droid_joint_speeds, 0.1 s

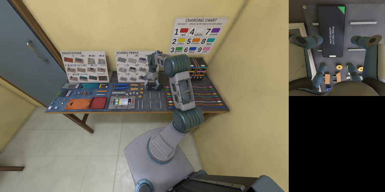R joints 75 -68 40 81 -1 60 -114, 556 -217 65, -1 1 -100, -30 95 1, 102, tips 0 -61 157, 60 0 157, 0 60 158, -61 0 157. Torso joints 533. Base. Head -27 52. Camera 7 129 715, 55 -28 -79, -45 -89 0

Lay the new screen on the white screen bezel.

[0.40, -0.39, 0.45, -0.39, -0.01, -0.06, 0.00, 0.36, 0.000, 0.000, 0.000, 0.000, 0.000, 0.000, 0.000, 0.000, 0.000, 0.000, 0.000, 0.000, 0.031, 0.000, 0.000, 0.00, 0.00, 0.00]
